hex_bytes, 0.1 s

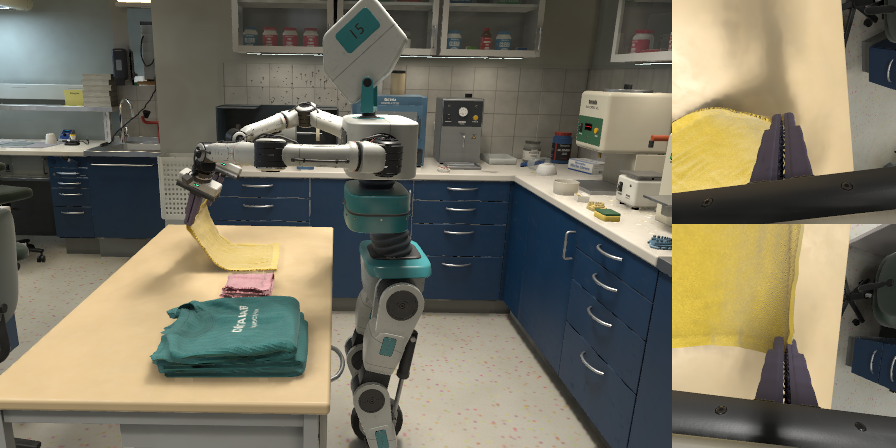R -465 465 1993, -39 90 -19, -92 -39 8, 3. L -465 466 1727, -34 90 28, -91 -39 14, 3. Base. Camera 1442, 0 26 97, 100 -2 0

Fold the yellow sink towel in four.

7E68698A67BF7F9809FFF83A86D89A7D07FF804FFF800800800
